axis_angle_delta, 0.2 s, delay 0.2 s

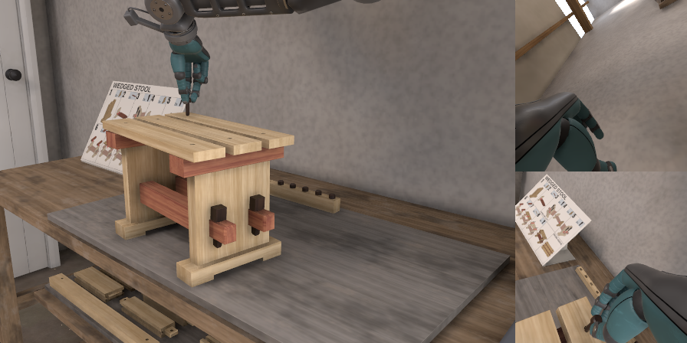R 175 -25 296, 3 1 -100, 95 -30 3, 7, tips 15 35 124, 23 58 126, 6 55 125, -10 43 56. L 391 -264 987, 69 -72 0, 64 61 -47, 22, tips 16 -21 124, 15 -72 125, 7 -43 74, -10 -40 66. Base. Camera -875 -135 422, 96 -4 -27, -4 -100 0

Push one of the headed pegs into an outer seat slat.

right position: 0.0 0.0 -0.5; gripper: 0.0; thumb: 0.2 1.4 -0.4; index: -0.2 -1.2 -0.4; middle: 0.0 -0.4 -0.2; ring: 0.0 0.0 0.0
left position: 0.0 0.0 0.0
